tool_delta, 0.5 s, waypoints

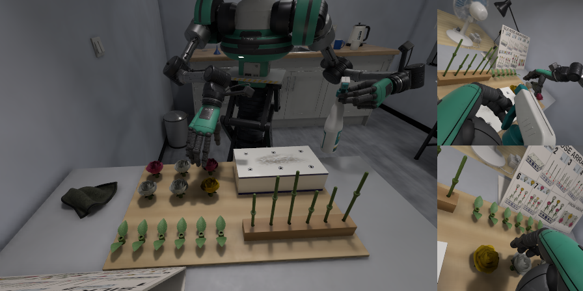R -34 350 506, 0 100 0, -38 0 -92, 96, tips 15 -12 123, 21 106 124, 4 106 125, -13 107 122, -28 104 102. L 402 232 650, -85 32 42, 43 -2 90, 44, tips 15 -16 125, 23 -78 125, 6 -73 124, -11 -43 56, -22 -42 51. Base. Camera 1272, -1 54 84, 100 3 0

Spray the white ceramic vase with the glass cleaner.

R499500499 L474429446529503497486t508460487i497526494m499517495r500500499l500500500
